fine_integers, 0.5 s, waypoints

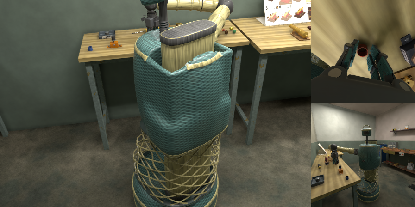R 551 -264 880, 0 0 -100, 17 -99 0, 36. Base. Camera -1001 741 1631, 69 -44 -57, -57 -82 -6
55069,-26359,88048,31291,2627,-15,3602,0,0,0

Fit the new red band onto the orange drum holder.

55154,-26207,89513,31287,2764,-17,2185,-1,1,3
